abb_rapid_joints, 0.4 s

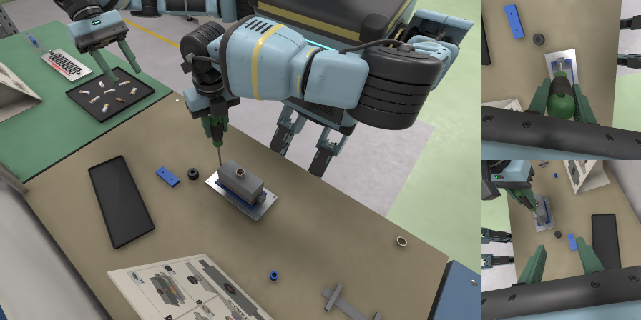R joints 107 59 -60 93 120 -88 -45, 503 -261 1166, 6 66 -75, 100 -9 1, 49. L joints 129 5 -97 91 108 -85 -29, 427 -53 1057, -1 0 -100, -92 40 1, 33. Torso joints 450. Base. Camera 731 288 1504, -47 -41 -78, -65 76 -1
T_ROB_R: MoveAbsJ [106.8,59.0,-59.7,93.3,119.8,-88.0,-44.9], vmax, fine, tool0;
T_ROB_R: g_MoveTo 48.6;
T_ROB_L: MoveAbsJ [129.2,4.5,-97.0,90.5,108.2,-84.9,-29.3], vmax, fine, tool0;
T_ROB_L: g_MoveTo 32.7;
Set_torso [449.9];
Set_base [0.0,0.0,0.0];

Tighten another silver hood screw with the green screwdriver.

T_ROB_R: MoveAbsJ [106.9,58.9,-59.7,93.3,119.8,-88.0,-44.8], vmax, fine, tool0;
T_ROB_L: MoveAbsJ [133.1,4.1,-101.4,90.4,112.3,-80.7,22.2], vmax, fine, tool0;
T_ROB_L: g_MoveTo 0.4;
Set_base [0.2,0.0,0.0];
